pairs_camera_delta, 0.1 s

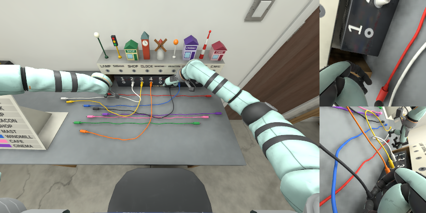R 57 -116 639, 0 21 98, -100 -1 0, 3, tips 15 27 90, 16 47 91, 6 38 53. L -309 -84 635, -42 49 76, -4 83 -56, 21, tips 14 -16 90, 14 -63 91, 6 -37 62. Base. Head 0 46. Camera 502, 0 -55 -83

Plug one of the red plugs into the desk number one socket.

R: position x=-1 y=-5 z=+3 grip=-3 thumb thumb_x=+1 thumb_y=+7 thumb_z=-3 index index_x=+1 index_y=-6 index_z=-4 middle middle_x=+0 middle_y=+0 middle_z=+0 | L: position x=-1 y=+2 z=+4 rotation rx=+0.1 ry=+0.0 rz=+0.0 grip=-5 thumb thumb_x=+0 thumb_y=-4 thumb_z=+0 index index_x=+0 index_y=+4 index_z=+0 middle middle_x=+0 middle_y=+0 middle_z=+0 | base forward=+0 left=+0 turn_left=+0.0 | head pan=+0.2 tilt=-0.1
